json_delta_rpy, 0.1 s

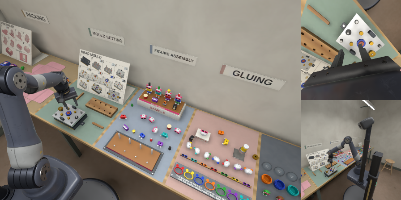R 457 210 926, 0 0 -100, -83 56 0, 47. Base. Camera 48 -525 1736, 61 29 -74, 43 -90 0

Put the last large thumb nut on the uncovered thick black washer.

{"arm": {"position": {"x": -0.3, "y": 0.0, "z": 0.2}}, "base": {"forward": 1.9, "left": -5.6, "turn_left": 0.0}}
